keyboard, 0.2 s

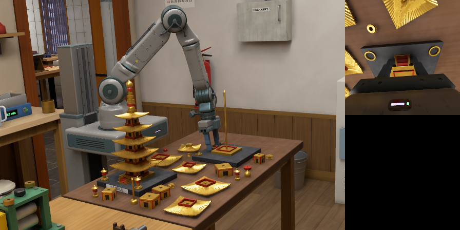R 139 590 1948, 12 99 -8, 58 -1 82, 56. Base. Camera 631, -1 22 98, 100 6 0

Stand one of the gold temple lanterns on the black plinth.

> a4 r29 s4
